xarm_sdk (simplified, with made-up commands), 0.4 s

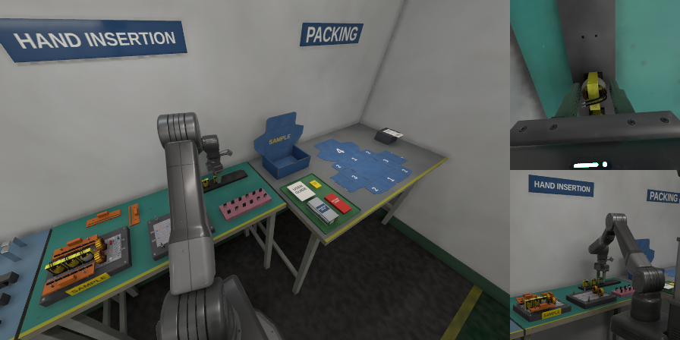R 662 -265 42, 0 0 -100, -100 1 0, 44. Base. Camera -94 -46 701, 67 -41 -62, -52 -85 0
arm.set_servo_cartesian([662.0, -265.2, 42.0, -180.0, 0.1, -90.5])
arm.set_gripper_position(337)
base.move(0.0, 0.0, 0.0)

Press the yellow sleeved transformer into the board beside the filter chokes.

arm.set_servo_cartesian([662.1, -265.6, 43.8, -180.1, 0.2, -90.5])
arm.set_gripper_position(1)
base.move(-0.2, -0.2, 0.0)
